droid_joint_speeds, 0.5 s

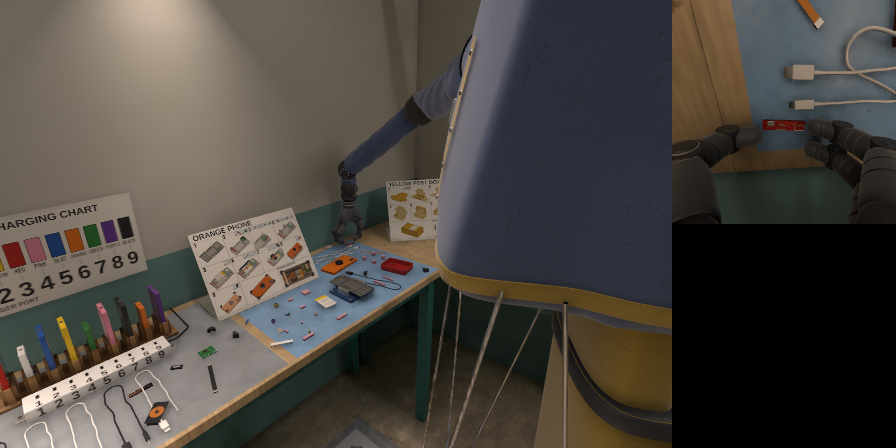R joints 68 70 -108 59 -49 11 31, 618 -908 14, 5 -2 -100, 59 80 1, 52, tips 0 -38 161, 15 37 163, -15 36 163. Torso joints 918. Base. Camera 155 648 676, 30 -89 -33, -95 -30 -5

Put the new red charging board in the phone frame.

[0.01, -0.02, -0.08, -0.02, 0.05, 0.03, 0.03, 0.66, 0.000, 0.001, -0.002, 0.000, 0.000, 0.000, 0.000, 0.000, 0.000, 0.001, 0.000, 0.000, 0.000]
